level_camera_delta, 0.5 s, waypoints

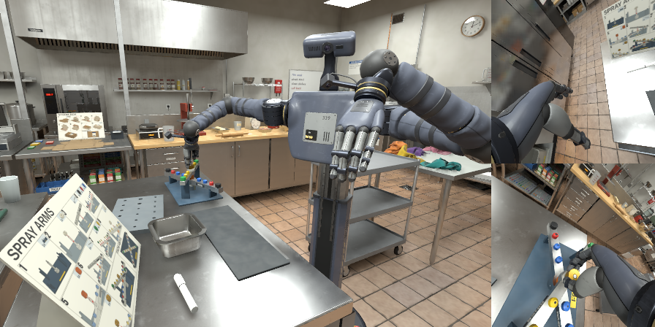R -281 355 1280, 0 100 0, -26 0 97, 17, tips 21 33 123, 24 61 124, 7 69 125, -10 43 56, -22 42 51. L 204 144 517, 0 100 0, 60 0 80, 96, tips 15 12 123, 21 -106 124, 4 -106 125, -13 -107 122, -28 -104 102. Base. Camera 1392, 0 26 97, 100 -1 0

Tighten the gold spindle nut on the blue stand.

R503499500500500500483t499526491i498489496m499480494r500500500l500500500 L502500500500500500500 B500500499
